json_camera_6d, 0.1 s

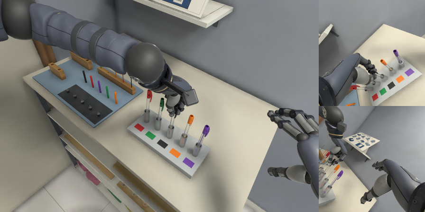R 232 76 385, -10 -6 99, 0 -100 -6, 96, tips 15 -12 123, 21 106 124, 4 106 125, -13 107 122, -28 104 102. L 42 14 540, -8 69 72, -71 47 -53, 3, tips 15 -38 125, 24 -55 126, 7 -57 125, -10 -41 61, -21 -40 55. Base. Camera 553, 8 -68 -72
{"right": {"position": [0.232, 0.076, 0.385], "rotation": [-0.995, 0.003, -0.103, 0.004, -0.998, -0.064], "gripper": 0.096, "thumb": [0.015, -0.012, 0.123], "index": [0.021, 0.106, 0.124], "middle": [0.004, 0.106, 0.125], "ring": [-0.013, 0.107, 0.122], "little": [-0.028, 0.104, 0.102]}, "left": {"position": [0.042, 0.014, 0.540], "rotation": [0.703, 0.552, -0.448, -0.707, 0.474, -0.525], "gripper": 0.003, "thumb": [0.015, -0.038, 0.125], "index": [0.024, -0.055, 0.126], "middle": [0.007, -0.057, 0.125], "ring": [-0.010, -0.041, 0.061], "little": [-0.021, -0.040, 0.055]}, "base": [0.000, 0.000, 0.000]}

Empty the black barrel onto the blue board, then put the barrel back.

{"right": {"position": [0.232, 0.076, 0.385], "rotation": [-0.995, 0.003, -0.103, 0.003, -0.998, -0.065], "gripper": 0.096, "thumb": [0.015, -0.012, 0.123], "index": [0.021, 0.106, 0.124], "middle": [0.004, 0.106, 0.125], "ring": [-0.013, 0.107, 0.122], "little": [-0.028, 0.104, 0.102]}, "left": {"position": [0.043, 0.015, 0.541], "rotation": [0.876, 0.399, -0.270, -0.474, 0.614, -0.631], "gripper": 0.000, "thumb": [0.016, -0.043, 0.122], "index": [0.023, -0.052, 0.125], "middle": [0.007, -0.055, 0.124], "ring": [-0.011, -0.041, 0.061], "little": [-0.021, -0.040, 0.055]}, "base": [0.000, 0.000, 0.000]}
